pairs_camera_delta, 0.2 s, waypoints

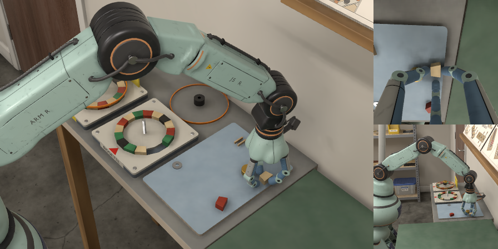R 176 122 1278, 1 73 69, 21 67 -71, 28, tips 0 -23 146, 18 11 146, -18 11 146. Base. Camera 1002, -1 -72 -69

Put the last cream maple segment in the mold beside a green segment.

position x=+0 y=+0 z=+0 rotation rx=+0.0 ry=-0.1 rz=-0.1 grip=-7 thumb thumb_x=+0 thumb_y=+4 thumb_z=-1 index index_x=-5 index_y=-3 index_z=-1 middle middle_x=+3 middle_y=-2 middle_z=-1 | base forward=+0 left=+0 turn_left=+0.0
